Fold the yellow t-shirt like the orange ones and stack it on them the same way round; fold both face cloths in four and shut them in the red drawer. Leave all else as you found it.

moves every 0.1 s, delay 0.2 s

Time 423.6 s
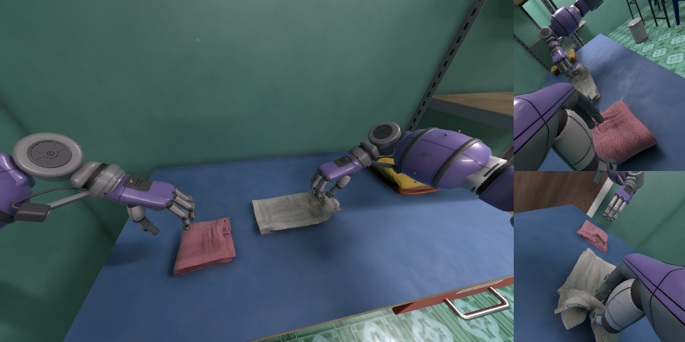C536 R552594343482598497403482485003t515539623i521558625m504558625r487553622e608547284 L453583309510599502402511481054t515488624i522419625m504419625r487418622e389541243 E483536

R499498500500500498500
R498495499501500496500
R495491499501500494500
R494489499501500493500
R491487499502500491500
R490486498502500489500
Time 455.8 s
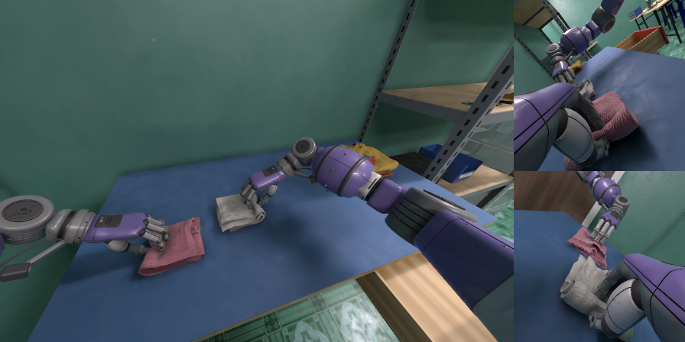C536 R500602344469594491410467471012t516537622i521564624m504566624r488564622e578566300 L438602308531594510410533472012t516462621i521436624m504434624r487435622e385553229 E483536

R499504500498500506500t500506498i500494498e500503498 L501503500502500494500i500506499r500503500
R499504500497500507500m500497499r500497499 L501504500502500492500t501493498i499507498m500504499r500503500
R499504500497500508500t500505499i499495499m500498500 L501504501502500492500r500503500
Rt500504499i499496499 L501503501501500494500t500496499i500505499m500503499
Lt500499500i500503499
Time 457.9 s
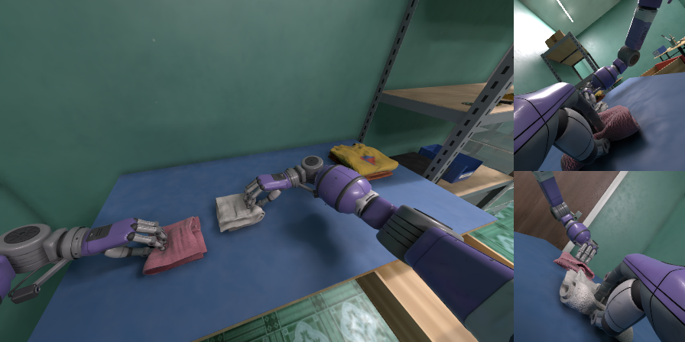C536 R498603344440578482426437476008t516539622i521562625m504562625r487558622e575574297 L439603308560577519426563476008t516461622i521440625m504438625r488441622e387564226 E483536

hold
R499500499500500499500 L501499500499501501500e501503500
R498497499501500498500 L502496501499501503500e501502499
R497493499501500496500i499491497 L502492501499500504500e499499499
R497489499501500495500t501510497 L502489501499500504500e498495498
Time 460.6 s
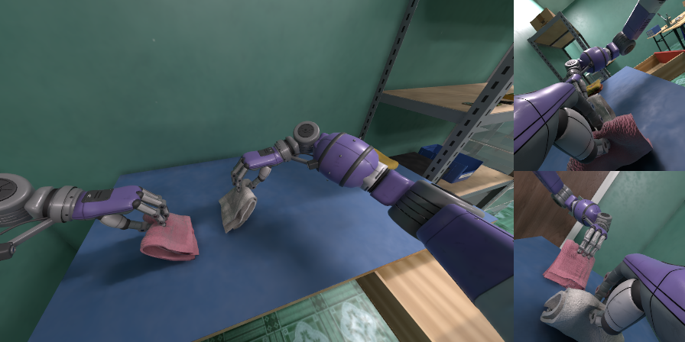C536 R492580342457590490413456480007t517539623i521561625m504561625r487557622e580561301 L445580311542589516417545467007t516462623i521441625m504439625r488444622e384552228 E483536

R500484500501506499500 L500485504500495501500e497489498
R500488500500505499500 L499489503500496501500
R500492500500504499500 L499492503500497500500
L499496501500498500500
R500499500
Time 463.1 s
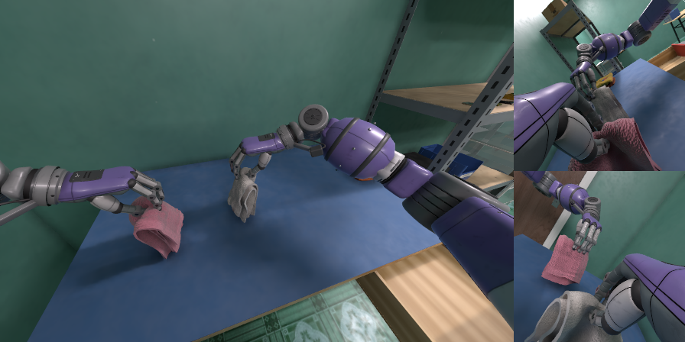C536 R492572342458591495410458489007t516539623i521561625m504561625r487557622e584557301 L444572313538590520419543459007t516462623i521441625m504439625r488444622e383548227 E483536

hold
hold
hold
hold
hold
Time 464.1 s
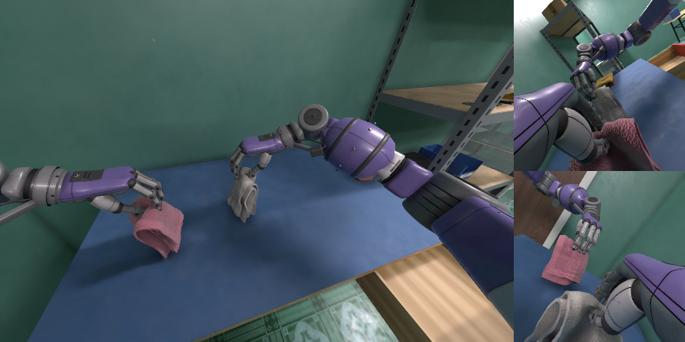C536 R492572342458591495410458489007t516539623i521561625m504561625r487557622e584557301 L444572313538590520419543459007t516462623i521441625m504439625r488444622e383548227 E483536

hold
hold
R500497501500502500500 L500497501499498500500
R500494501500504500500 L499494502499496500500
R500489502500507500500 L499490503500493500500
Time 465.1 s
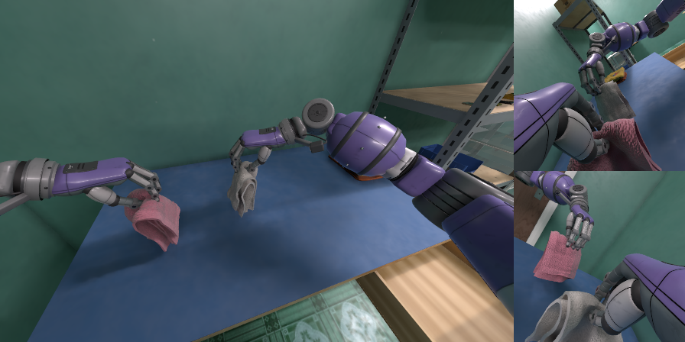C536 R492566344458591502409458504007t516539623i521561625m504561625r487557622e589554299 L443567315534591525427542446006t515461623i521441625m504439625r488444622e382544224 E483536

R500499503501514501500 L497499505501487500500
R500499502501514501500i499491498 L498499505501487500500
R499499502501514501500 L498499505501487500500
R499499503500514501500 L498499505501487500500
R499499503500513501500t501512496i500491497m501495499r500499499 L498499505500487499500
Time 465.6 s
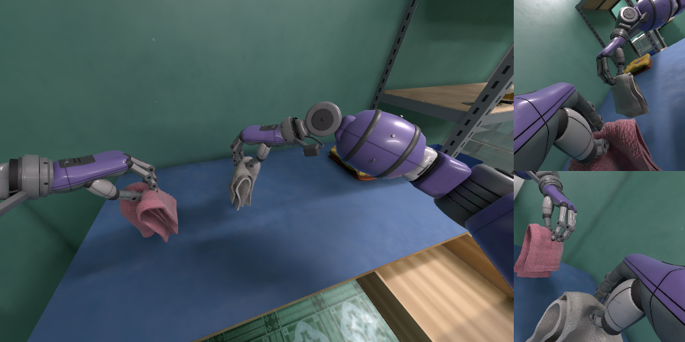C536 R492565346459590514414456526007t516539623i521560625m504561625r487557622e594551296 L442565318527590533442543431006t514461623i521441625m504439625r488444622e381541221 E483536

R500499503501513501500 L498499505500487499500e500494500
R500499503501514501500 L498499505501487500500
R499500503501514501500i499491497r500499500 L498499505501487500500
R499500503500514501500m500495498 L498500505501487500500
R499500503500514501500t501513496 L498499505501487500500
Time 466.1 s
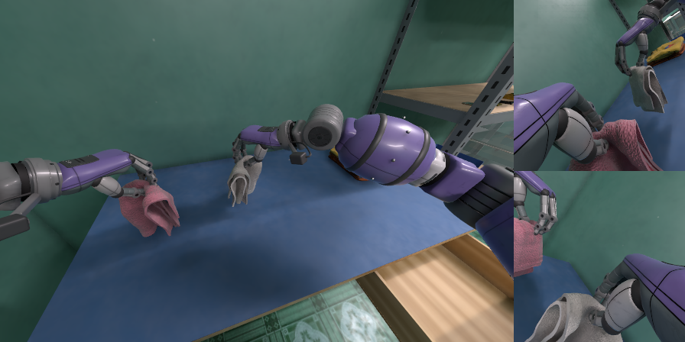C536 R492565348462589526425454548006t515538623i521559625m504560625r487556621e595551296 L440565322518590540462544419006t514461623i521441625m504439625r488444622e380540221 E483536

R499499503501514501500 L499500505501486500500
R499500503501514501500r500499500 L499500505501486499500
R499500504501514501500i500490497m500494498 L498499505501487499500
R498499503501514501500t502513495r500498500 L498499505501487500500
R499500503501514501500 L498499505500487500500
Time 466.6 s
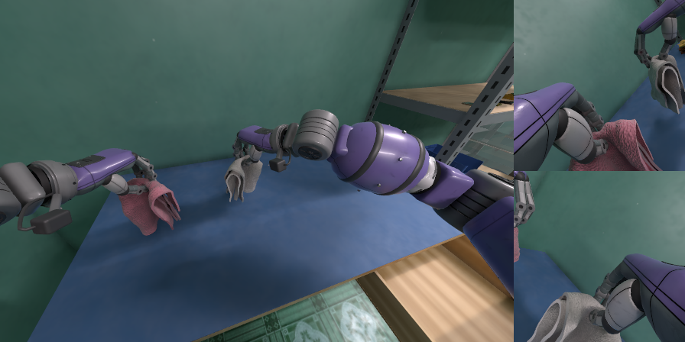C536 R491565350469588536441452565006t515539623i521560625m504560625r487555622e591555297 L439565324509589545482546413006t513461623i521441624m504439625r488444622e381542225 E483536

R499500503501514501500t502514495i499490497e486503507 L499500505500487500500
R499500503501514501500 L499500505501486500500
R498499503501513500500 L499500505501487500500e506503516
R498500503500512500500i499489496 L499499505501488500500e505500515
R499500503500511500500r500499500 L499499504501490500500
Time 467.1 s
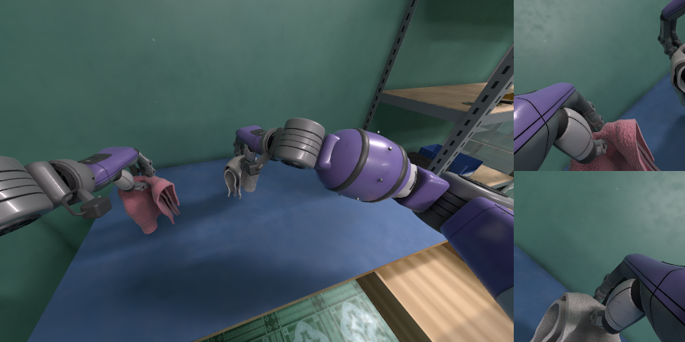C536 R491564352476587543458450576006t515538623i521559626m504560626r487554622e584557300 L438564327499588547502547412006t513461623i521441624m504439625r488444622e384545232 E483536

R499501502500508500500 L499501502500492500500
R499500501501506500500 L500500502500495500500
L500500501500497500500
hold
hold
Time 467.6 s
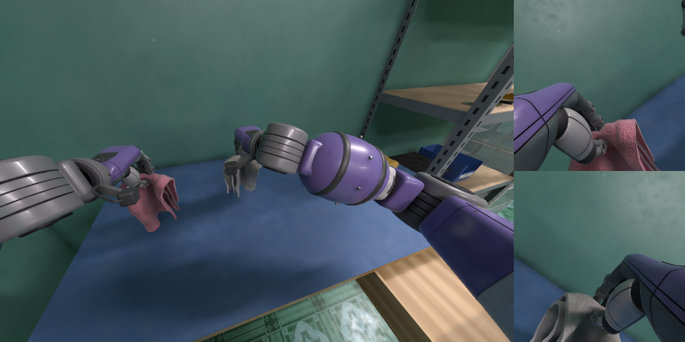C536 R491564353483586547470450581006t514538623i521559626m504560626r487554622e578559303 L437564329492588547515547413006t512461623i521441624m504439625r488444622e386545237 E483536

hold
hold
hold
hold
hold
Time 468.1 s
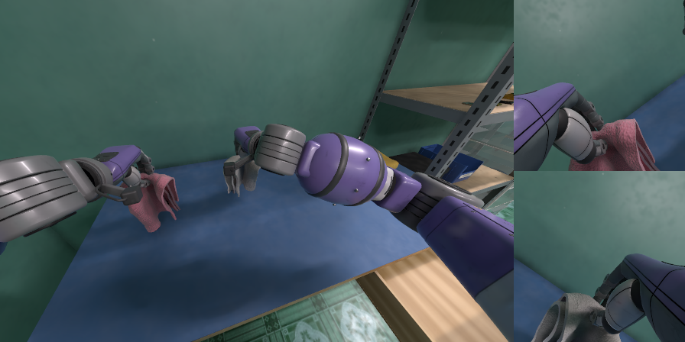C536 R491564353483587547470450581006t514538623i521559626m504560626r487554622e578559303 L437564328492588547515547413006t512461623i521441624m504439625r488444622e386545237 E483536

hold
hold
hold
hold
hold
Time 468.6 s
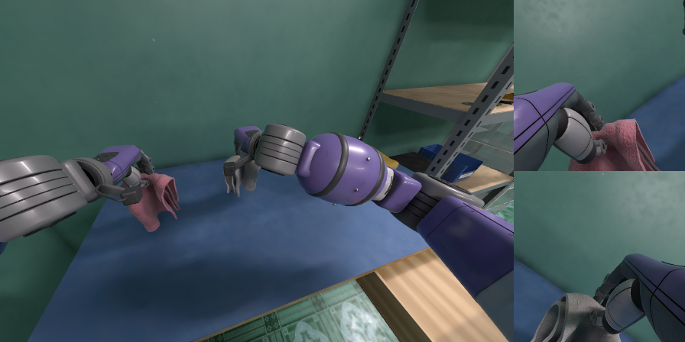C536 R491564353483587547470450581006t514538623i521559626m504560626r487554622e578559303 L437564328492588547515547413006t512461623i521441624m504439625r488444622e386545237 E483536

hold
B496497500
B488492499
L501499499 B478486499
R503498498500500501500 B469480499
B461475499
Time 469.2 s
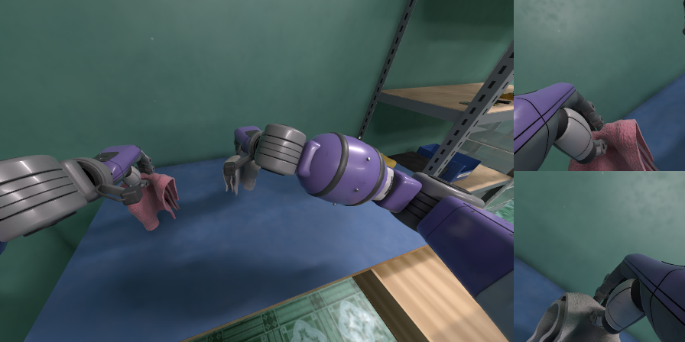C536 R491565353483587547470450581006t515538623i521559625m504560626r487554622e579559302 L437564328492588546515547413006t512461623i521441624m504439625r488444622e387545237 E483536

B454470499
R501499499 B449467499
B445465499
B444464498
B445465498
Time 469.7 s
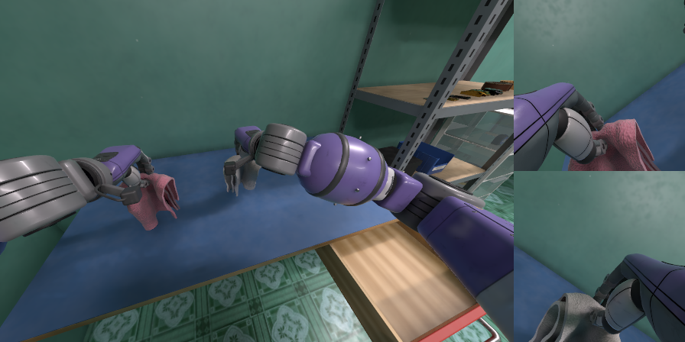C536 R491564353483587547470450581006t514538623i521559625m504560626r487554622e579559302 L437564328492588546515547413006t512461623i521441624m504439625r488444622e386545237 E483536

B448467499
B452469499
B458473499
B466478499
B474483499
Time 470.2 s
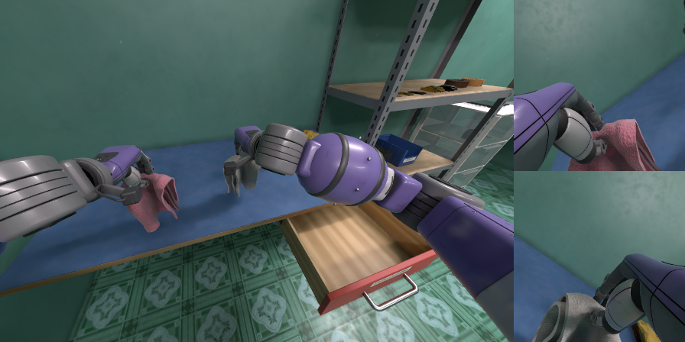C536 R491564353482586547470450581006t514538623i521559625m504560626r487554622e576559304 L437564328492588547515547413006t512461623i521441624m504439625r488444622e384546239 E483536

B484490499
B494496500
B499498500
B499495500
B497491499
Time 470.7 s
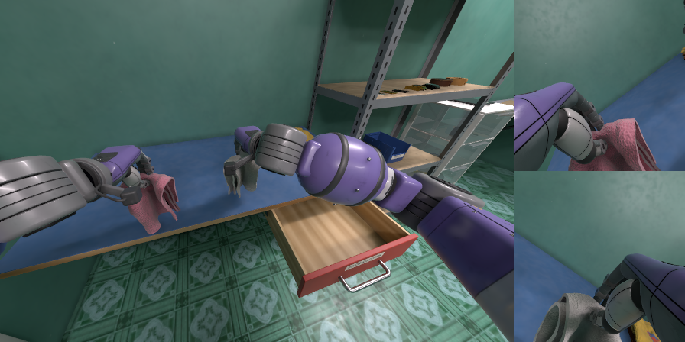C536 R491564353483587547470450581006t514538623i521559625m504560626r487554622e579559302 L437564328492588546515547413006t512461623i521441624m504439625r488444622e386545237 E483536

B495486499
B494482499
B493479499
B492476499
B491473499
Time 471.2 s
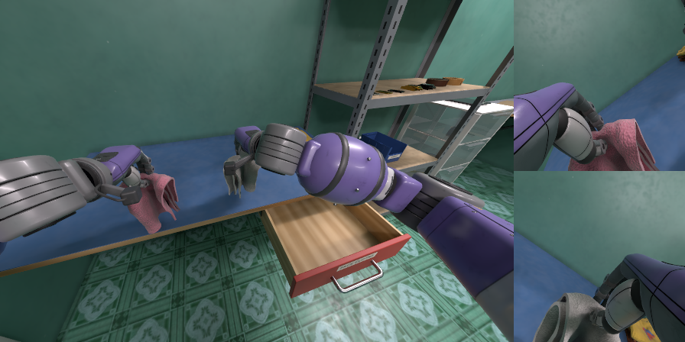C536 R491564353483587547470450581006t514538623i521559625m504560626r487554622e577559302 L437564328492588547515547413006t512461623i521441624m504439625r488444622e385545237 E483536

B490470499
B489467498
B488466498
B488464498
B488463498
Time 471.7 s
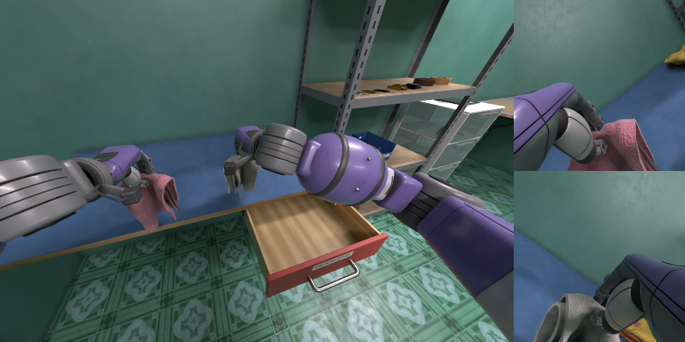C536 R491564353483587547470450581006t514538623i521559625m504560626r487554622e576559303 L437564328492588547515547413006t512461623i521441624m504439625r488444622e384545237 E483536

B487461498
B487460498
B487460498
B487461498
B487461498
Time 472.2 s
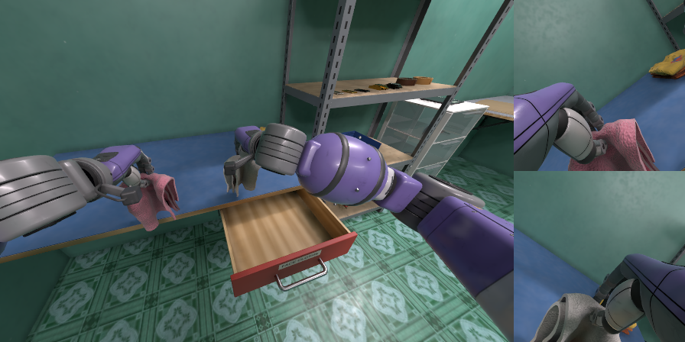C536 R491564353483587547470450581006t514538623i521559625m504560626r487554622e576559303 L437564328492588547515547413006t512461623i521441624m504439625r488444622e384545237 E483536

B488463499
B488464499
B489466498
B490468498
B490471498
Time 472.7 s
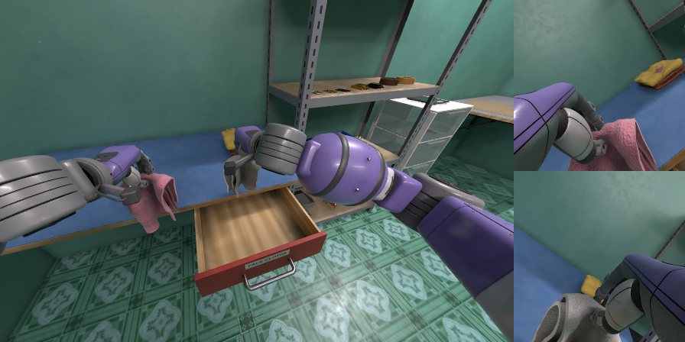C536 R491564353483587547470450581006t514538623i521559625m504560626r487554622e578559303 L437564328492588547515547413006t512461623i521441624m504439625r488444622e386545237 E483536

B491473499
B492476499
B494480499
B495484499
B496488499
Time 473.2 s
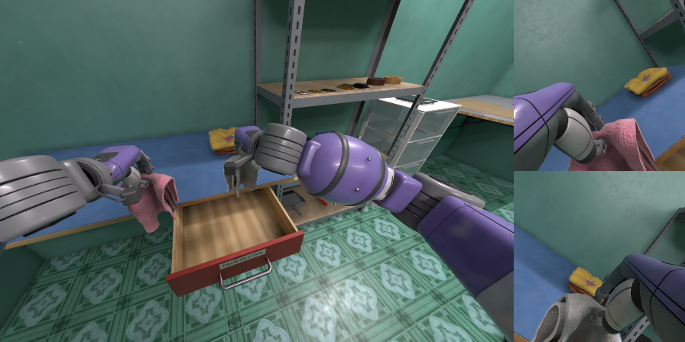C536 R491564353483587547470450581006t514538623i521559625m504560626r487554622e578559303 L437564328492588547515547413006t512461623i521441624m504439625r488444622e386545237 E483536

B497491500
B498495500
hold
hold
hold
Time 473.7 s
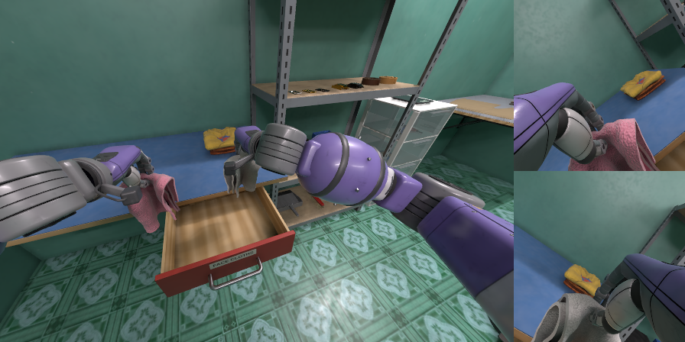C536 R491564353483587547470450581006t514538623i521559625m504560626r487554622e579559303 L437564328492588547515547413006t512461623i521441624m504439625r488444622e386545237 E483536

hold
hold
hold
hold
hold
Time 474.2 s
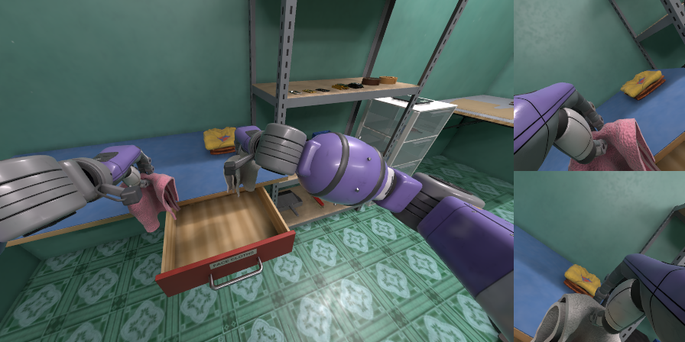C536 R491564353483587547470450581006t514538623i521559625m504560626r487554622e579559303 L437564328492588547515547413006t512461623i521441624m504439625r488444622e386545237 E483536

hold
hold
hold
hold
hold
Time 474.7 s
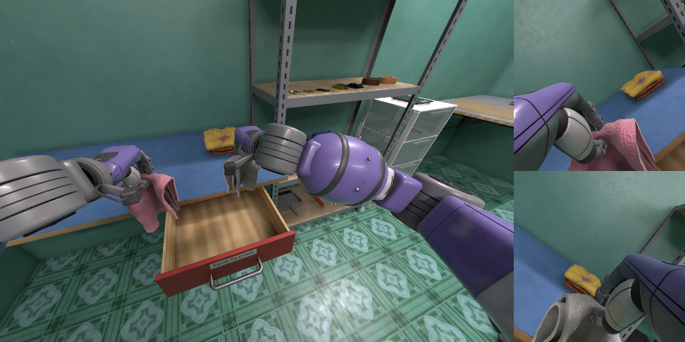C536 R491564353483587547470450581006t514538623i521559625m504560626r487554622e579559303 L437564328492588547515547413006t512461623i521441624m504439625r488444622e386545237 E483536

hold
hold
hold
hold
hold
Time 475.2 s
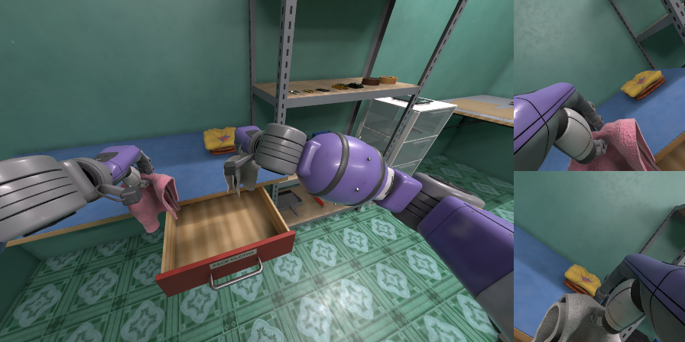C536 R491564353483587547470450581006t514538623i521559625m504560626r487554622e579559302 L437564328492588547515547413006t512461623i521441624m504439625r488444622e386545237 E483536

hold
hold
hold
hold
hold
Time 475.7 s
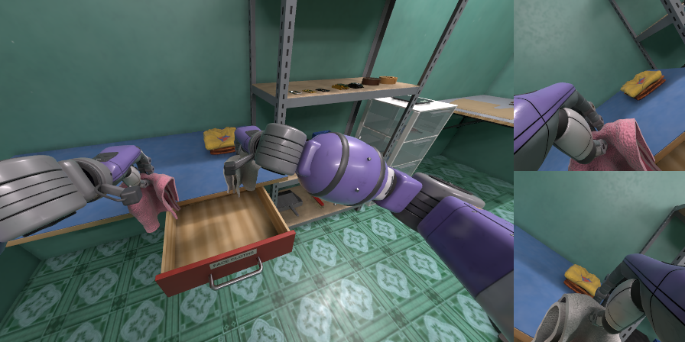C536 R491564353483587547470450581006t514538623i521559625m504560626r487554622e579559302 L437564328492588547515547413006t512461623i521441624m504439625r488444622e386545237 E483536

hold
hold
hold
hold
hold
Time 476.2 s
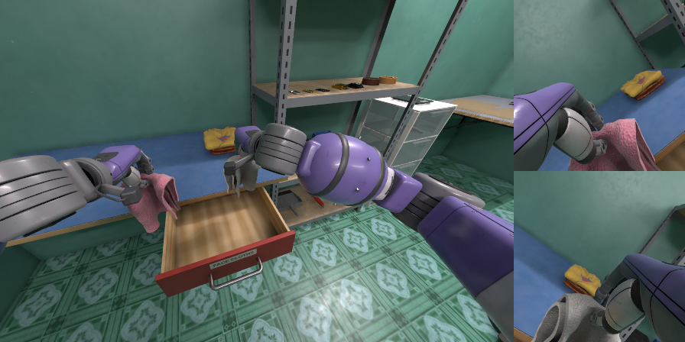C536 R491564353483587547470450581006t514538623i521559625m504560626r487554622e579559302 L437564328492588547515547413006t512461623i521441624m504439625r488444622e386545237 E483536

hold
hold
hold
R497500504
R494500509501499500500
R491500515502499501500
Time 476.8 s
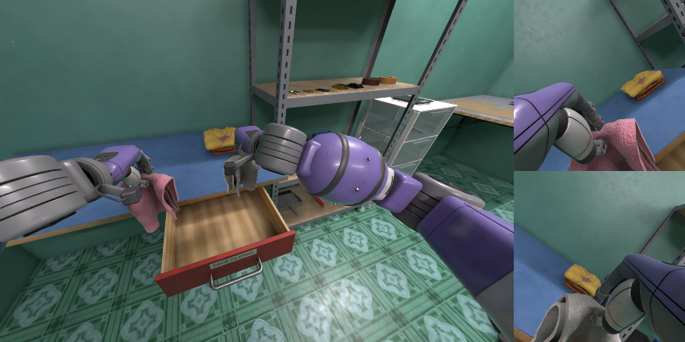C536 R491564353483587547470450581006t514538623i521559625m504560626r487554622e578559303 L437564328492588547515547413006t512461623i521441624m504439625r488444622e386545237 E483536

R488500519502499501500
R484501523502498501500
R483501527503498501500
R482502528503498501500e483499506
R482502527503498501500e482498506
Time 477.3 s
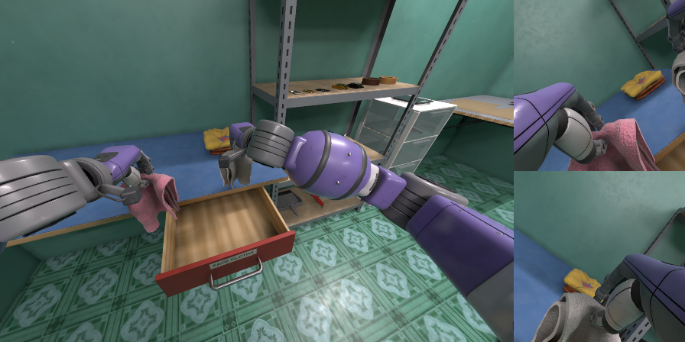C536 R484565365480585549469447579006t514538623i521559626m504560626r487554622e572560305 L437564328492588547515547413006t512461623i521441624m504439625r488444622e386545237 E483536

R482502527503499502500e481499505
R482502528503498502500
R482503527503497501500
R482505527503496501500
R482506527503496501500
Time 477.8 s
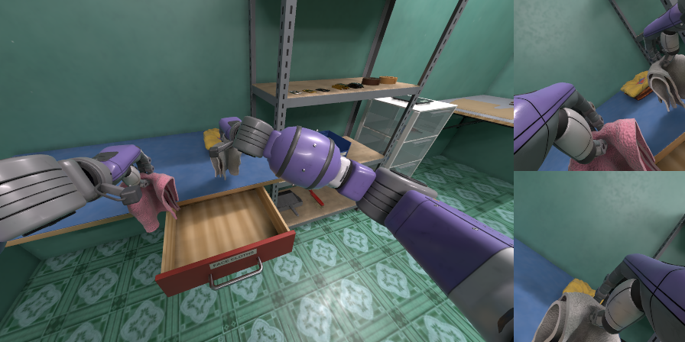C536 R475566378477582552467443575006t515538623i521559626m504560626r487554622e561559308 L437564328492588547515547413006t512461623i521441624m504439625r488444622e386545237 E483536

R483507526502496502500
R484508524502496502500
R486508521502496501500
R489506516502497501500
R493504511502498501500
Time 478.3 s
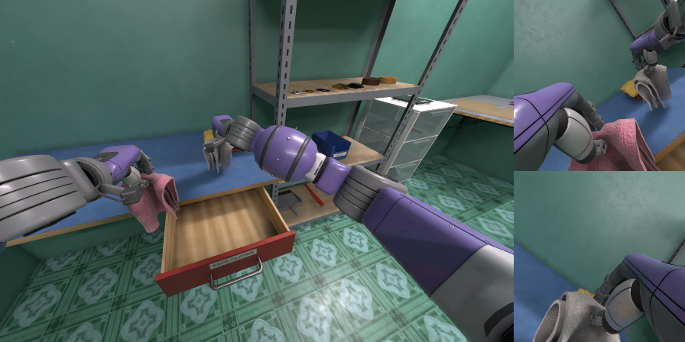C536 R465570393471580553462440570006t515539623i520559626m504560626r487554622e550558309 L437564328492588546515547413006t512461623i521441624m504439625r488444622e386545237 E483536

R498505505
R501507501
R504511499e505503499
R506512497
R510511495500501500500
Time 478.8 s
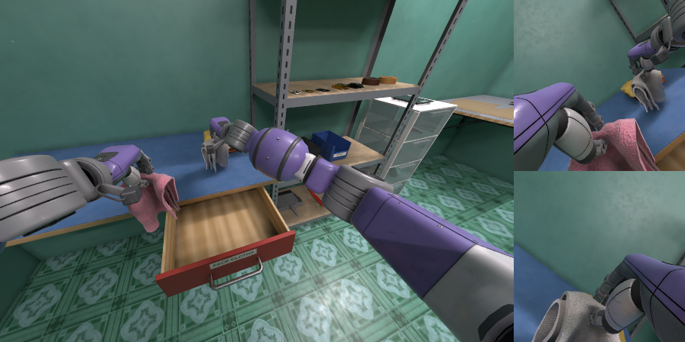C536 R464573396470579554462438569005t515539623i520559626m504560626r487554622e548559309 L437564328492588547515547413006t512461623i521441624m504439625r488444622e386545237 E483536

R513509492500502500500
R516507490500502500500
R518506488500503500500
R517506487500503500500
R515507486500502500500
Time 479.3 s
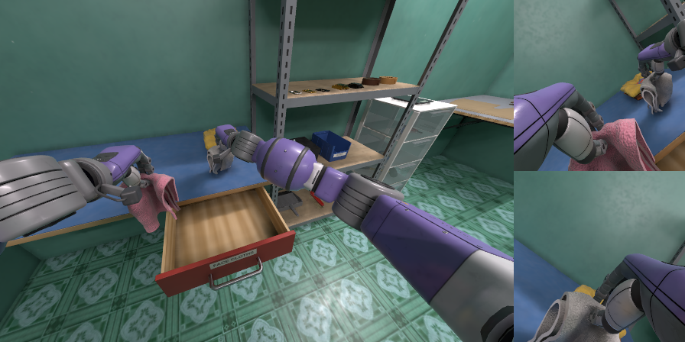C536 R471578391472579555464438570005t515539623i520559626m504560626r487554622e556564306 L437564328492588547515547413006t512461623i521441624m504439625r488444622e386545237 E483536

R513509486500502500500
R512510486500503500500
R510511486500503500500
R510513486500503500500
R510514485500504500500e511509493
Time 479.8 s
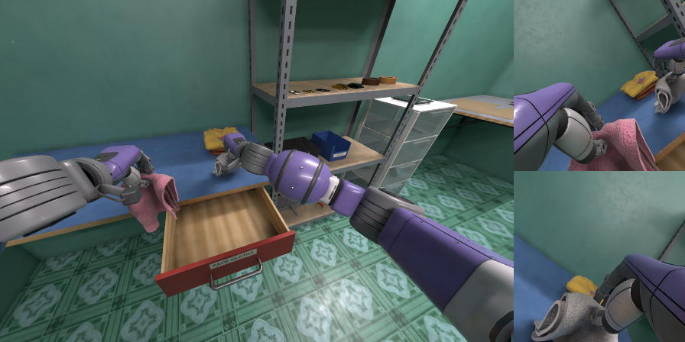C536 R478582385474579556467438571006t515539623i520559626m504560626r487554622e564570303 L437564328492588547515547413006t512461623i521441624m504439625r488444622e386545237 E483536

R509513485500504500500e510508493
R508513485499503500500
R507514484499502500500
R506513484499502499500
R506513484
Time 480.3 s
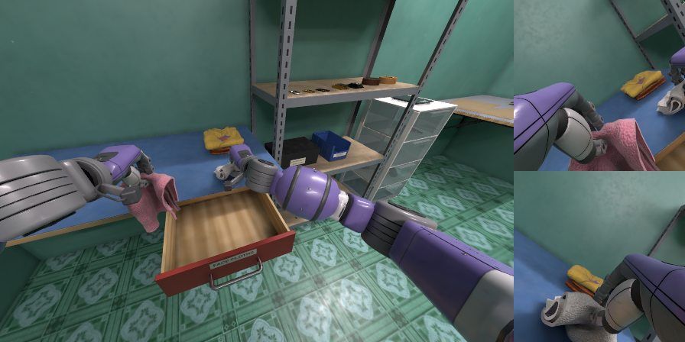C536 R482589377477579557471438573006t515539623i520559626m504560626r487554622e569575298 L437564328492588547515547413006t512461623i521441624m504439625r488444622e386545237 E483536

R506513484499502499500
R506513485498502499500
R505512486
R504510488499501500500m500494497
R503507491499501500500
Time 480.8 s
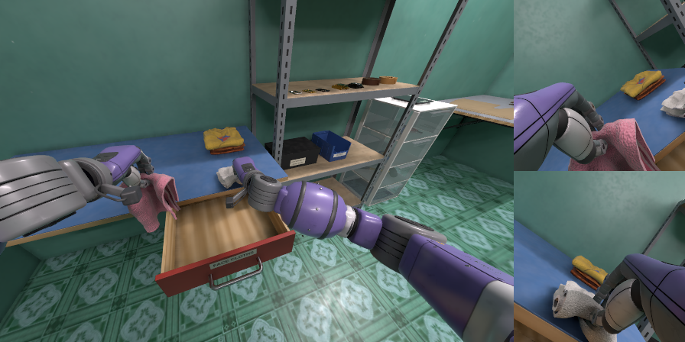C536 R486596368480580556473440575006t515538623i520559626m504560626r487554622e573579294 L437564328492588547515547413006t512461623i521441624m504439625r488444622e386545237 E483536

R502506494
R501503497m501494498
Rt502515495
hold
hold
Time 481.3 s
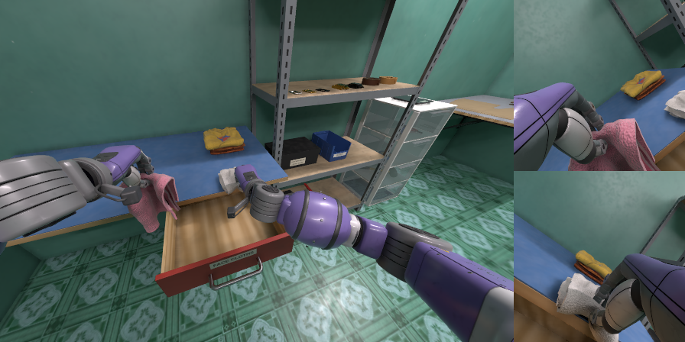C536 R487599365481581555473441576005t515538624i520559626m504560626r487554622e574581292 L437564328492588547515547413006t512461623i521441624m504439625r488444622e386545237 E483536

R501502498499500500500r500498499
R501504495
R502507493498500499500
R503509491497500499500e505499499
R504511489496500499500
R505513488496500498500m500494497
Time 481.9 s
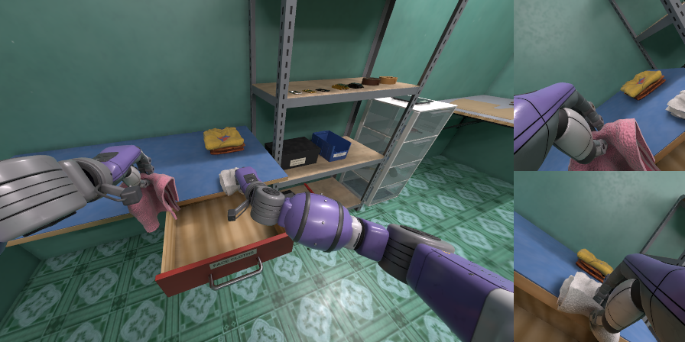C536 R488601362481583553473444578006t515538624i520559626m504559626r487553622e575581292 L437564328492588547515547413006t512461623i521441624m504439625r488444622e386545237 E483536

R505514487496500498500
R505513487495500498500
R504513487495500498500
R504514488494500498500
R505514487494500498500
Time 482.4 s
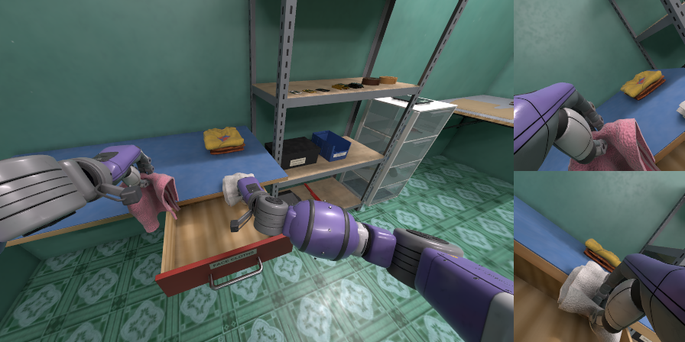C536 R490608355484587547471450582005t515538624i520559625m504559625r487553622e578582289 L437564328492588547515547413006t512461623i521441624m504439625r488444622e386545237 E483536

R505514487494500498500
R505513487494500498500
R504513487493500498500e503498499
R504513488492500497500e502497501
R504513488491500497500t502516494e501498501
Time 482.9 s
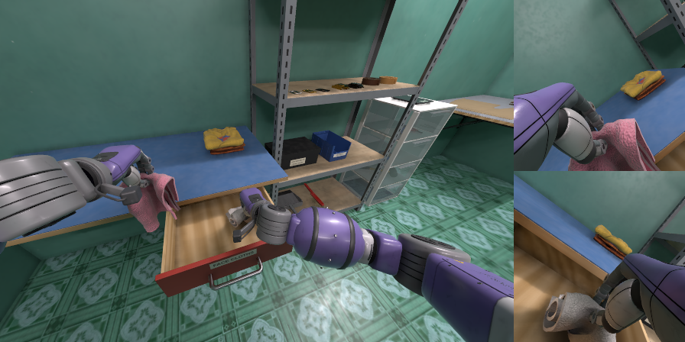C536 R493615348487592537469461587005t515538624i520558625m504559625r487553621e580583288 L437564328492588547515547413006t512461623i521441624m504439625r488444622e386545237 E483536

R504511489492500497500
R504509490493500497500
R503507492494500498500
R502505494496500499500
R501503497498501499500
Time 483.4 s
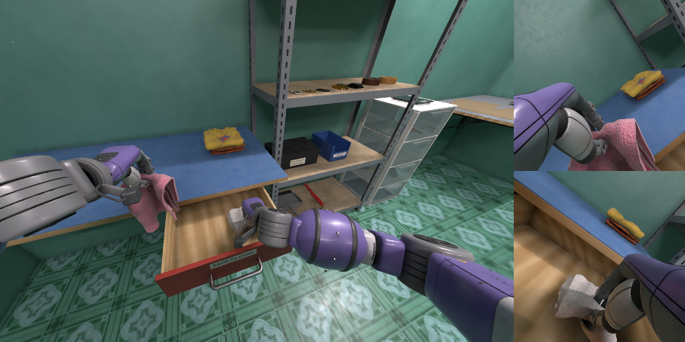C536 R495622342492597524468475591005t515538624i520558625m504559625r487553621e581583288 L437564328492588547515547413006t512461623i521441624m504439625r488444622e386545237 E483536

hold
hold
hold
R500501501
R500502502
R500504502
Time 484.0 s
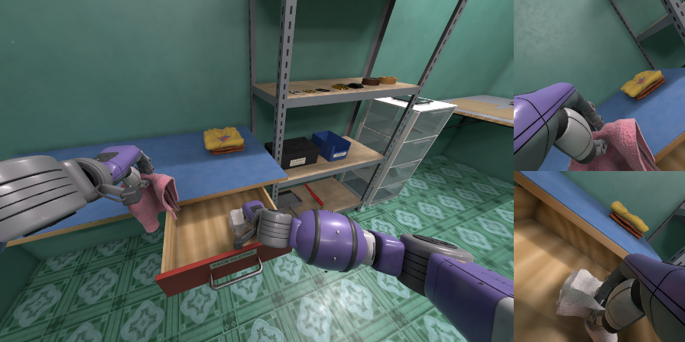C536 R495623341493597521468477592005t515538624i520558625m504559625r487553621e580583288 L437564328492588547515547413006t512461623i521441624m504439625r488444622e386545237 E483536

R500506503
R501507504
R501507504
R500508504
R499508504
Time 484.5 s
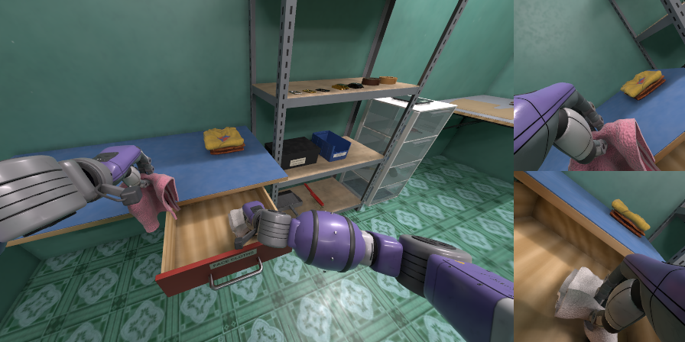C536 R496625342493597521468477592005t515538624i520558625m504559625r487553621e580584287 L437564328492588547515547413006t512461623i521441624m504439625r488444622e386545237 E483536

R500508503
R500507503
R500505502
R500504502
hold
